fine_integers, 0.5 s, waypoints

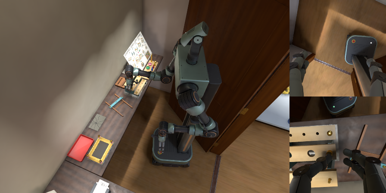R 482 -211 137, 0 0 -100, 35 94 0, 24, tips 0 -21 145, 12 20 146, -12 20 146. L 187 282 73, 0 9 -100, 3 -100 -9, 126, tips 0 75 145, 12 -74 147, -12 -74 147. Base. Camera 292 873 1513, 3 -59 -81, -100 -7 1
48191,-21064,13700,-5582,-30913,-42,2373,0,-2100,14522,1152,1990,14633,-1152,1977,14640,18678,28218,7270,-30496,-411,-3,12610,0,7514,14544,1152,-7409,14653,-1152,-7409,14653,0,0,0

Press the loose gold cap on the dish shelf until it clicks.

48176,-21212,12631,-5585,-30916,-48,2362,0,-2111,14520,1152,2034,14626,-1152,1988,14634,18636,28231,7278,-30498,-409,1,12610,0,7516,14543,1152,-7410,14652,-1151,-7410,14652,-3,-8,0
